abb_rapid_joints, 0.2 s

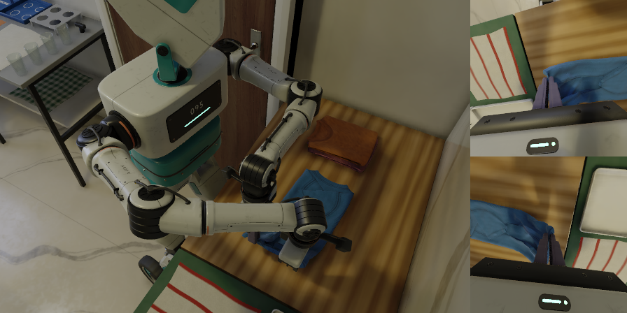R joints 108 17 -110 65 -61 83 35, 552 -92 122, -7 11 -99, 14 -98 -12, 6. L joints 95 -4 -85 76 91 -93 88, 435 -107 119, 5 -5 -100, -13 99 -6, 4. Torso joints 292. Base. Camera 706 -500 1013, -42 49 -77, 77 64 -1
T_ROB_R: MoveAbsJ [107.7,16.8,-110.3,64.6,-61.0,82.9,34.8], vmax, fine, tool0;
T_ROB_R: g_MoveTo 6.0;
T_ROB_L: MoveAbsJ [94.9,-4.4,-84.5,76.4,91.2,-92.7,88.4], vmax, fine, tool0;
T_ROB_L: g_MoveTo 4.2;
Set_torso [291.5];
Set_base [0.0,0.0,0.0];

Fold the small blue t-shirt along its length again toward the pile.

T_ROB_R: MoveAbsJ [109.1,16.0,-109.3,63.5,-60.0,84.6,35.7], vmax, fine, tool0;
T_ROB_R: g_MoveTo 7.4;
T_ROB_L: MoveAbsJ [96.1,-2.0,-82.7,78.9,92.0,-93.6,88.5], vmax, fine, tool0;
T_ROB_L: g_MoveTo 2.7;
